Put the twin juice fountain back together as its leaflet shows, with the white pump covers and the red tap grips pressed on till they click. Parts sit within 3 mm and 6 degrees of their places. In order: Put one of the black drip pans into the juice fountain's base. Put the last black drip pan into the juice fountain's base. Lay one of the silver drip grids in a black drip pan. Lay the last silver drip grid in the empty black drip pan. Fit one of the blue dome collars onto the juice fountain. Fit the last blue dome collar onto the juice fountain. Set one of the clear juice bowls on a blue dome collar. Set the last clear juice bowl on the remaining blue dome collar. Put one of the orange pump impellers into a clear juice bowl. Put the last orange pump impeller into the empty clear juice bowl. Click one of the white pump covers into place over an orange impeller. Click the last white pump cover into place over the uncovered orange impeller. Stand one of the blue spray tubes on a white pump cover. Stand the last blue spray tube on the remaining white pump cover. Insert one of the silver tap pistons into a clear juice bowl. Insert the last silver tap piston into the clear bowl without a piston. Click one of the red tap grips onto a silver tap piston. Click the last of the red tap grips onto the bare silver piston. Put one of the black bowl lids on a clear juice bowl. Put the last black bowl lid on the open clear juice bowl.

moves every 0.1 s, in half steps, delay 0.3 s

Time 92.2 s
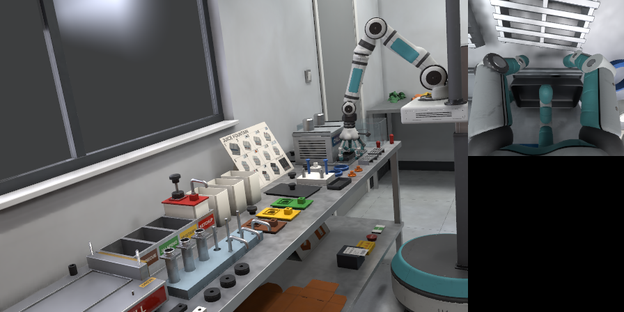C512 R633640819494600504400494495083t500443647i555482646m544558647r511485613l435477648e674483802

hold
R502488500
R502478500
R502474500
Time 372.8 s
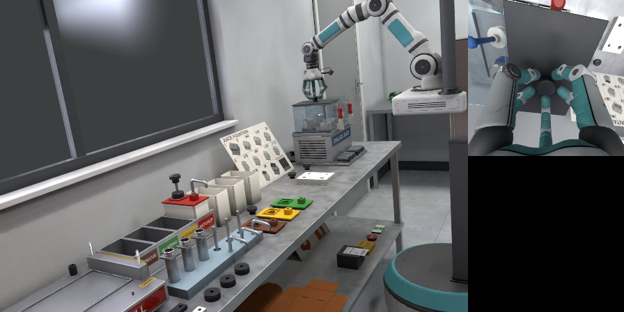C512 R599558841501600500402501480044t500470646i529491646m518524646r482524646l472491646e673458783

hold
R504476500t500497501i503499500m501502500r498502500l497499500
R504454500i503499500
R502444500
R502452500t500499500m501501500
R502470500
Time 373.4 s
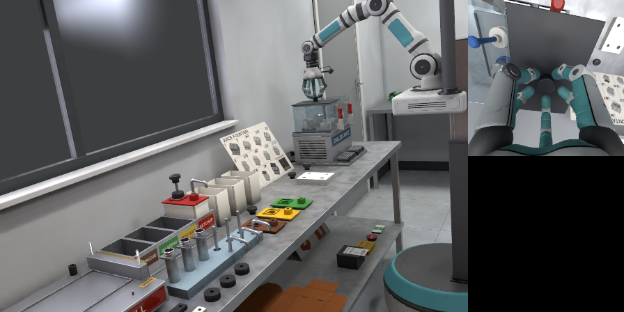C512 R599555841501600500402501480046t500469647i530490647m518525647r482525647l470490647e674457782

hold
hold
hold
B500499500
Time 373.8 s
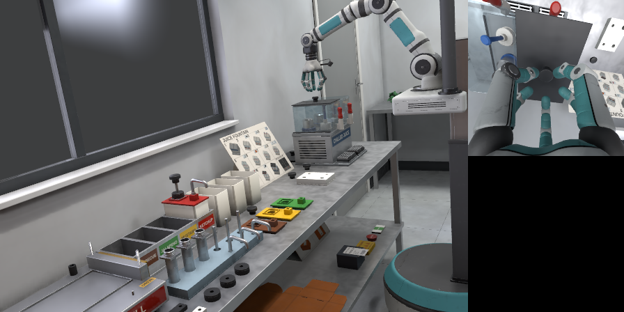C512 R599547841501600500402501480050t500467647i531490647m519527647r481526647l468490647e676456781

B500494500
B500487500
B499480500
B499474500
B499468500
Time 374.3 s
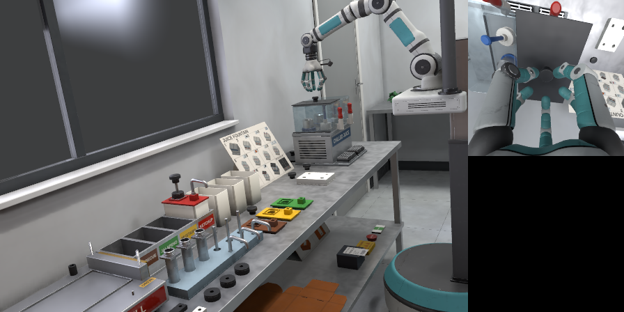C512 R599547841501600500402501480050t500467647i532490647m519527647r481526647l468490647e676456782

B499462500
B498456500
B498451500
B498447500
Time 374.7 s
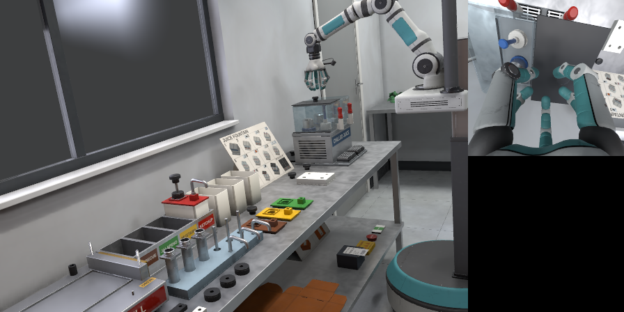C512 R606547850501600500402501480050t500467647i532490647m519527647r481526647l468490647e683456790

B498443500
B498438501
B498435501
B497432500
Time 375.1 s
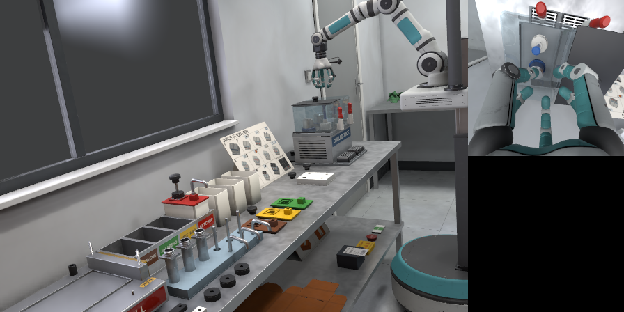C512 R618547867501600500402501480050t500467647i532490647m519527647r481526647l468490647e695456807

B497430500
R504498500 B497429500
B498428500
B498427500
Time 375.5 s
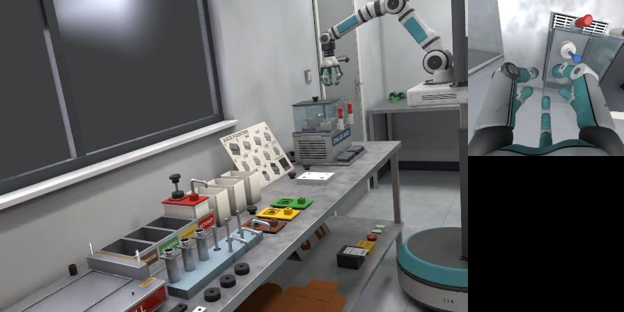C512 R635547890501600500402501480050t500467647i532490647m519527647r481526647l468490647e712456830

B497428500
B497429500
B498430500
B498432500
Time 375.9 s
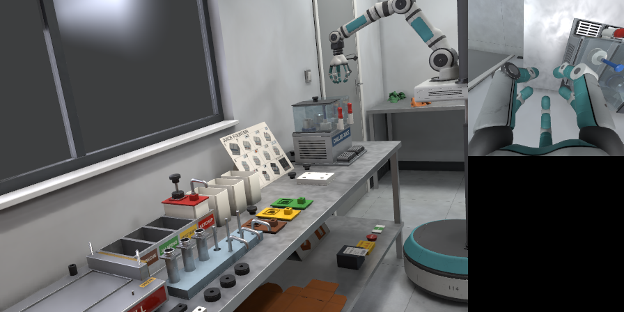C512 R653547915501600500402501480050t500467647i532490647m519527647r481526647l468490647e730456856

B497436500
B498439501
B498442501
B498447500
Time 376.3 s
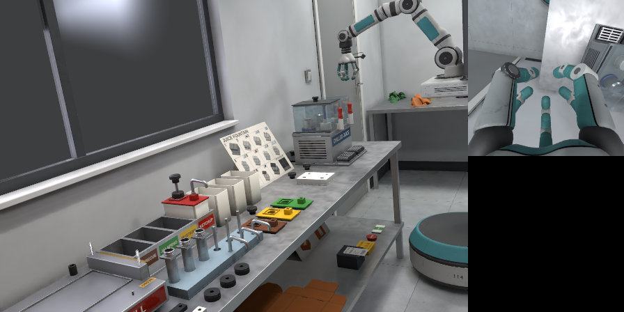C512 R671547941501600500402501480050t500467647i532490647m519527647r481526647l468490647e748456880

B498452500
B498457500
B499463500
B499469500
